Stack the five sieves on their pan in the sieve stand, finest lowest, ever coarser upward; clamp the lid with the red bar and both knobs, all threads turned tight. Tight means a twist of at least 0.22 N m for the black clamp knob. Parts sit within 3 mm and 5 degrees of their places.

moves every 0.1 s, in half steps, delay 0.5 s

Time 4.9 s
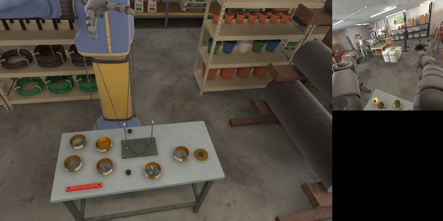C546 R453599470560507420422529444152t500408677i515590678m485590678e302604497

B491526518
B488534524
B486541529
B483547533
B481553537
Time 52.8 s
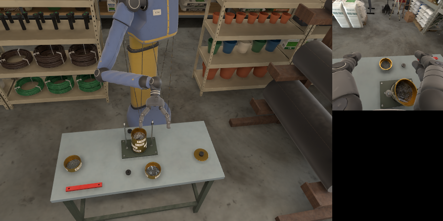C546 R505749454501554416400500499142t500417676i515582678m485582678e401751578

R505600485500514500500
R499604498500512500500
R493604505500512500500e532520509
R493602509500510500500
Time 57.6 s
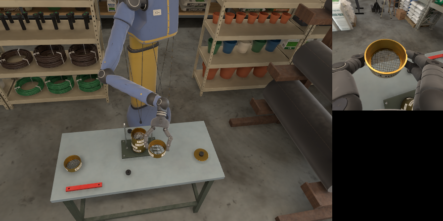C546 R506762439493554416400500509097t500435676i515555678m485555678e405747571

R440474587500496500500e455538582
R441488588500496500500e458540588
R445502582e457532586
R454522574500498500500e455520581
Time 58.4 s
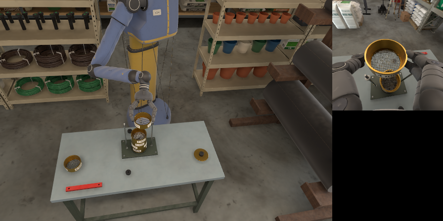C546 R480745474501554416400500498097t500435676i515555678m485555678e381760603

R510576494e491494504
R512562487e509510507
R510548483e519520510
R507534480e519522510
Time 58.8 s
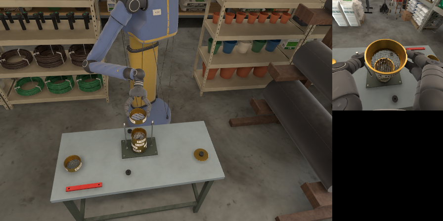C546 R474757485504553416400500495097t500435676i515555678m485555678e367754610

R506520483500498500500e516520509
R506510487e514516507
R502502495e509510507
Re505506507
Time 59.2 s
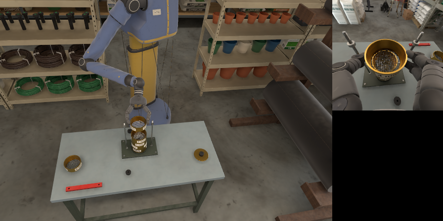C546 R475774482504554416400500495097t500435676i515555678m485555678e366753609

hold
hold
hold
R502498499
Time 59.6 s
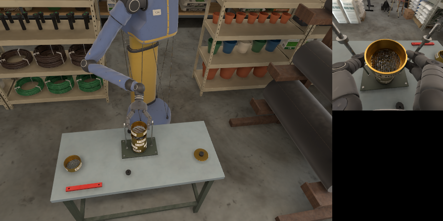C546 R476779478505554416400499494097t500435676i515555678m485555678e369755609

R500502496
R500504496
R500504496
R499506498
R501508502
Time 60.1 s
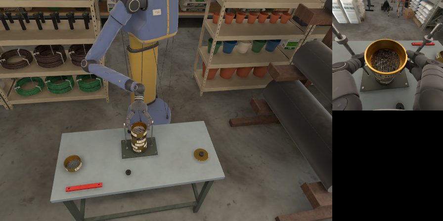C546 R476779478505554416400500494097t500435676i515555678m485555678e369755609

R501508504
R501506504e500502504
R501506504e499502503
R501504504e501504504
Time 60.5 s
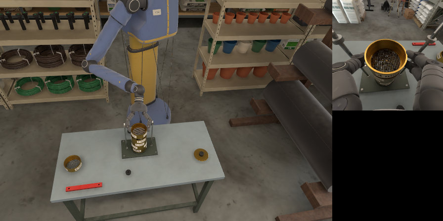C546 R476781476505554416400499494097t500435676i515555678m485555678e370756609

Re502506506
hold
hold
Rt500510501i500492500m500492500
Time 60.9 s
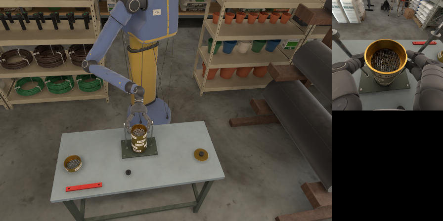C546 R476783476505554416400500494097t500435676i515555678m485555678e370756609

R501496504t500499500i500499500m500499500
R500496506t500498500i500502500m500502500
R499494509t500498500i500503500m500503500
R500492522t500497500i500504500m500504500
R497490536t500494500i500509500m500510500e481492512
R494492550500498500500t500487500i500516500m500517500e471486518
R491496558500496500500t500485500i500521500m500519500e464484527
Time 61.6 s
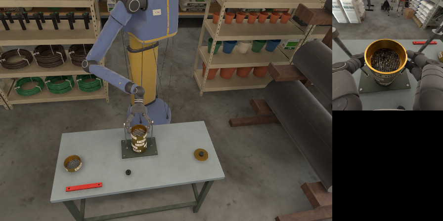C546 R476783476505554416400500494100t500433676i515556678m485555678e370756609

R483504561500494500500t500490500m500516500e455484539
R471510557500492500500e446480548
R449518544500492500500e435470554
R428522531500494500500t500501500e430458556
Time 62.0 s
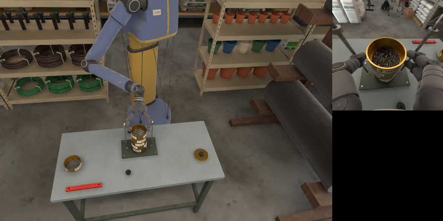C546 R475782481505554416400500494112t500428676i515563678m485563678e365754611

R413522513500496500500e429448550
R403520500e434444539
R402518487e441444530
R402516477e451448522
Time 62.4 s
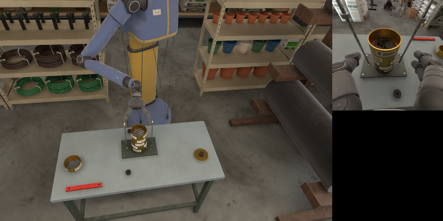C546 R470784493510554416401500488143t500416676i515581678m485581678e353749621

R403514468500502500500e460452514
R408512464e467458509
R409512457e486490523
R409514455e502516532
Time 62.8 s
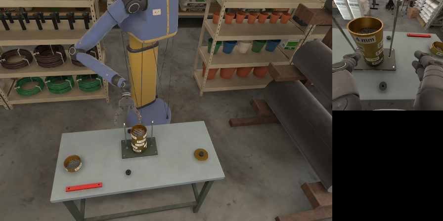C546 R450790495512554417401500486142t500417676i515581678m485582678e339737630

R410512454501502502500e504512520
R413510449e514526518
R414512446
R416514445500502500500
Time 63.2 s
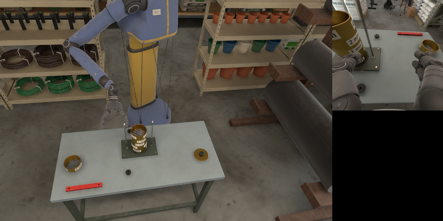C546 R429794487512554416401500486142t500417676i515581678m485582678e333730634

R417512443e500488474
R419514442e503492469
R420512439e523522478
R423516442e529530475
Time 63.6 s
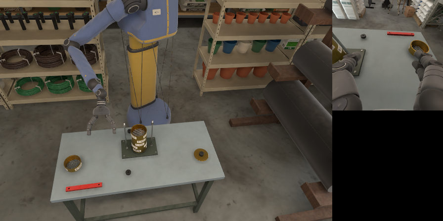C546 R409798475511554417401500487142t500417676i515581678m485582678e334734638

R431516446e520510464
R438516452e514496455
R451516457e513496458
R463516467e516502464
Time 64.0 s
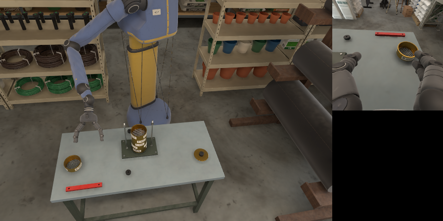C546 R391801461511554417401500487142t500417676i515581678m485582678e336735633

R478514478e517506472
R488510487e514504477
R496506495
hold
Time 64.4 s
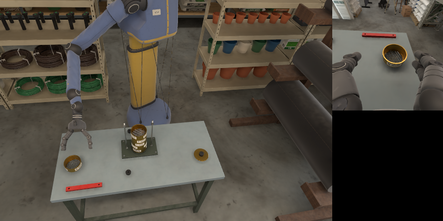C546 R376806449511554417401500487142t500417676i515581678m485582678e339735625

hold
hold
hold
R501516491t500509500i500492500m500492500
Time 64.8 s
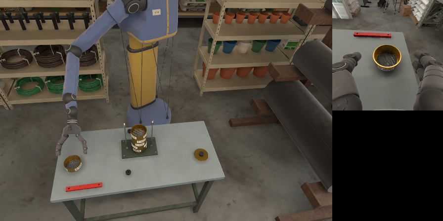C546 R371810444510554417401500487142t500417676i515581678m485582678e341735622

R501536480t500512500i500489500m500489500
R503546475t500511500i500489500m500489500
R503544475t500507500i500489500m500490500
R501536482t500504500i500489500m500489500e532516466
R503522490t500504500i500489500m500489500e521508472
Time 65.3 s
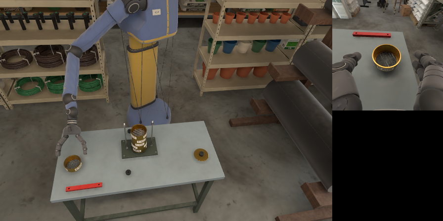C546 R371811443510554416401499488142t500417676i515581678m485582678e343736620

R501508497t500506500i500489500m500489500
Rt500508500i500496500m500490500
Rt500499500i500496500m500496500
Rt500499500i500499500m500501500
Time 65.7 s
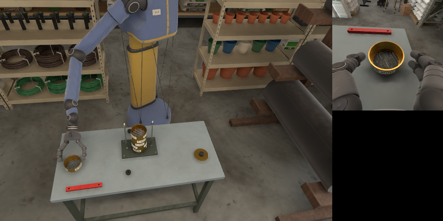C546 R372821437510554416401500487114t500430677i515567678m485568678e350741614

Rt500505501i500495500m500496500
Rt500514501i500491500m500491500
Rt500518500i500487499m500487499
hold
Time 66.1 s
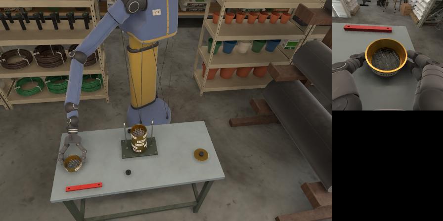C546 R372824436510554416401499487100t500435677i515558678m485556678e351741613

R501492504t500519499i500484499m500485499
R507474508
R517454515
R536440531
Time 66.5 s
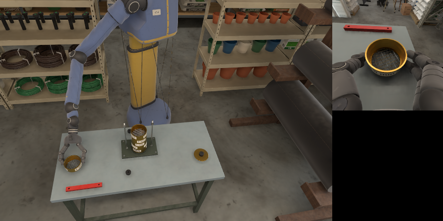C546 R372824436510554417401499487097t500436677i515557678m485554678e351741613

R555436545e477490533
R570436556e477494535
R578442559e482500535
R580448561e488504535
R580450561e491504532
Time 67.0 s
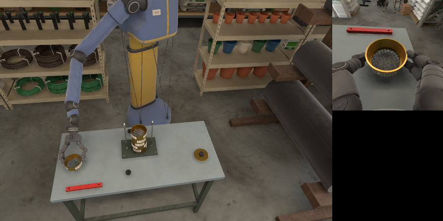C546 R374818438510554417401499488097t500436677i515556678m485554678e347740617

R581450562e493506531
R582452564e497508529
R580452565e498508527
R580452565e499508524
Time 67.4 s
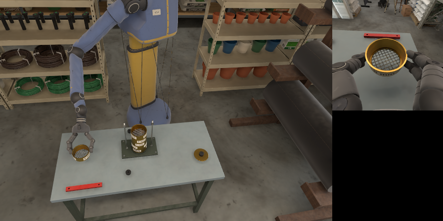C546 R390805450510554417401499488097t500436676i515556678m485554678e342739626

R580450565e502510521
R580448565e503508518
R578446566e503508514
R575444565e504508509
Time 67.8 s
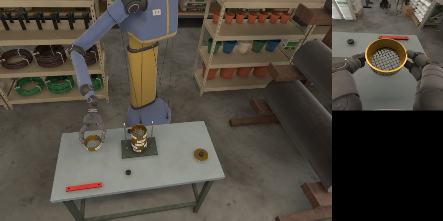C546 R407795464510554417401499488097t500436676i515556678m485554678e340740634

R577442562500502500500e508512503
R578442559e514514497
R582442553e518516486
R586444543498502501500e526520473
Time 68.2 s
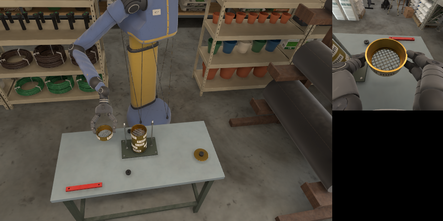C546 R424785478510554417401500488097t500436676i515556678m485554678e341742638

R591454524e538526455
R595468507499502498500e546524436
R593484484499504498500e549514418
R584496468e550502409
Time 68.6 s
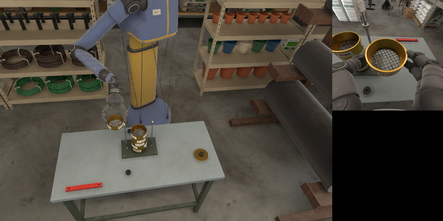C546 R440772491509554417401500489097t500436676i515556678m485554678e343745637

R571506461500502500500
R555512459
R537512464
R524510469497500499500
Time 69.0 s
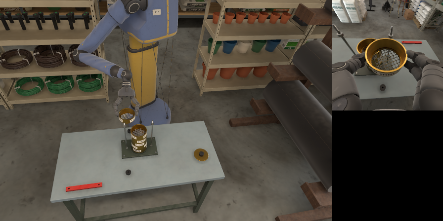C546 R460764495507554416400500492097t500436676i515556678m485554678e353749622

R513508478e521510487
R507506484500500500500e517512500
R501502493e514514507
hold
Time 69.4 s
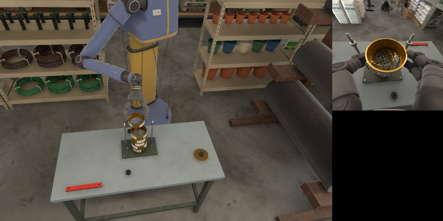C546 R474767485505554416400500494097t500436676i515556678m485554678e362750608

hold
hold
hold
R502498499
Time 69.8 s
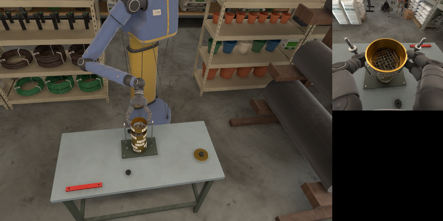C546 R476769480505554416400500494097t500436676i515556678m485554678e365750605

R501502493
R501504491
R501504493
R501504497
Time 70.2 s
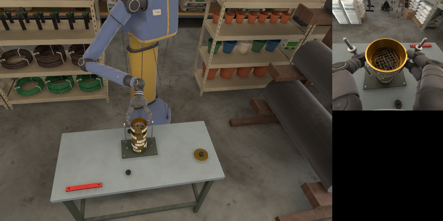C546 R476769480505554416400500494097t500436676i515556678m485554678e365750606

R501506502
R500508504
R501506504
R501506504
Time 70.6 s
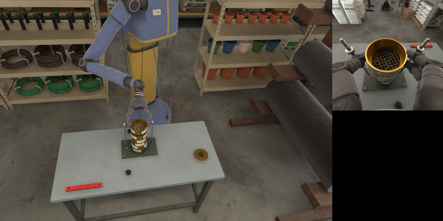C546 R476771477505554416400500494097t500436676i515556678m485554678e367752606

R501504504
hold
hold
Rt500509501i500492500m500493500
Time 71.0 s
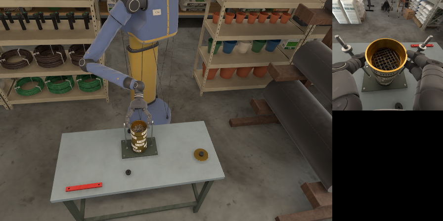C546 R476773477505554416400500494097t500436676i515556678m485554678e366752606

R501496504t500499500i500500501m500499500
Rt500499500i500502500m500502500
R501494508t500498500i500503500m500503500
R501492523t500497500i500504500m500504500e488492503
R500492539t500494500i500507500m500509500
R506492552499498503500t500498500
R514492561499496503500t500501500
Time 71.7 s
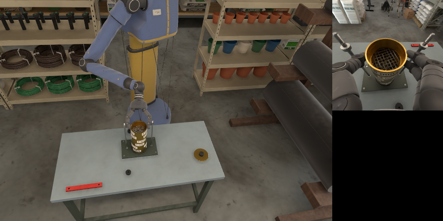C546 R476774477505554416400500494100t500434676i515558679m485555678e366752606

R530496565499492503500t500503500e480468482
R548504567500490504500e491466462
R569512559499490507500e525492455
R585520546499490509500e560526461
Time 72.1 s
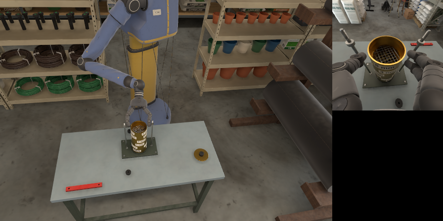C546 R476773485506554416400499493111t500430677i515564679m485563679e362747605

R597526528499490507500e584548468
R600530512499492507500
R600532501498496505500
R600532490498498505500
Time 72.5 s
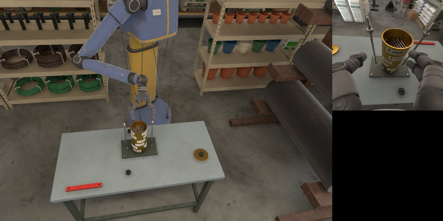C546 R486774498510554416401496486110t500433677i515565678m485565678e361741597

R601534483500498504500e600540481
R601532479500498504500e597536485
R598530476e599534488
R600532475499500503500e601534494
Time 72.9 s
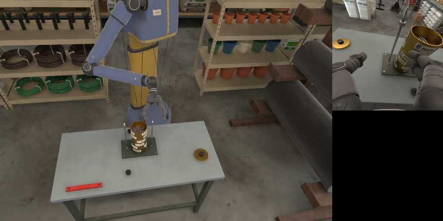C546 R507781500512553416402491480110t500433677i515565678m485565678e382751588

R599528473500500504500e600528497
R599528473e601524498
R598524471499500503500e603520500
R599524473500500504500e606516501
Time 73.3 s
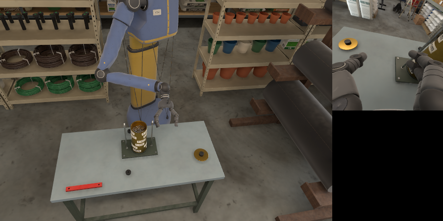C546 R529790495511553416403487479110t500433677i515565678m485565678e406758583

R602518476500500504500e610508499
R603514478500500504500e612502500
R598512480500500504500e608498502
R588510484500500504500e600494503
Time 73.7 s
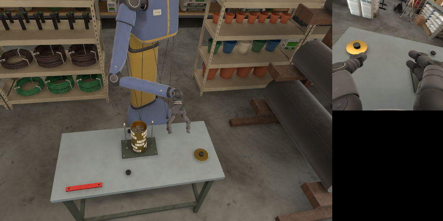C546 R551796488509553416403484480110t500433677i515565678m485565678e430762581

R572512486500500504500
R555514487500500504500
R532518489
R514518492
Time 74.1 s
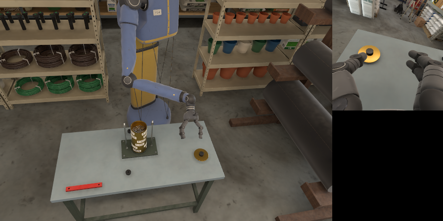C546 R574800482506552415404480481110t500433677i515565678m485565678e455762579

R504514499
hold
hold
hold
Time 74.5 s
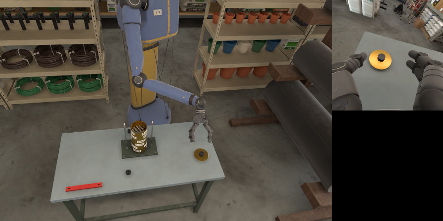C546 R587804478504552415405476482110t500433677i515565678m485565678e470760580

hold
R502504495t500508500i500493500m500493500
R504512488t500513500i500489500m500489500
R504518483i500489500m500489500
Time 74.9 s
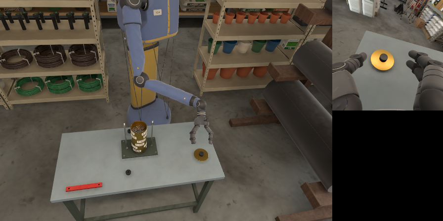C546 R587806477504552415405477481110t500433677i515565678m485565678e471761582

R503522481t500507500i500489500m500489500e517500504
R503526480t500504500i500489500m500488500e517500504
R504526479t500504500i500488500m500488500e519500505
R503526481t500506500i500488500m500488500
R503522481t500511500i500488500m500488500
